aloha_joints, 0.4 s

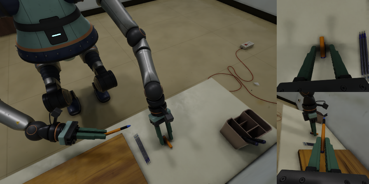R joints 38 25 -61 70 -28 23 -131, 565 13 123, 49 86 -11, 83 -43 36, 9. L joints 50 18 -48 49 -147 53 24, 663 236 17, 52 1 -86, 1 -100 0, 34. Torso joints 13. Camera 824 25 627, -56 30 -77, 48 87 -2
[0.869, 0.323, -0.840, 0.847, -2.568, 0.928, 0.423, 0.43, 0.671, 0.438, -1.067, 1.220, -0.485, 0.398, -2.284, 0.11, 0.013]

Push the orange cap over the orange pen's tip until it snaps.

[0.870, 0.322, -0.845, 0.838, -2.564, 0.919, 0.421, 0.43, 0.671, 0.438, -1.067, 1.220, -0.485, 0.398, -2.284, 0.00, 0.013]
